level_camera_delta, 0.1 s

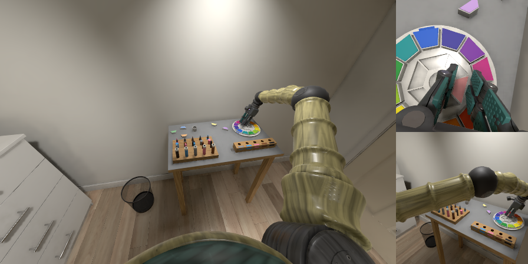R 378 624 911, -37 93 -6, -15 0 99, 27. Camera 667, 0 62 78, 100 1 0

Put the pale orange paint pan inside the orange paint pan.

R500500500500500500510
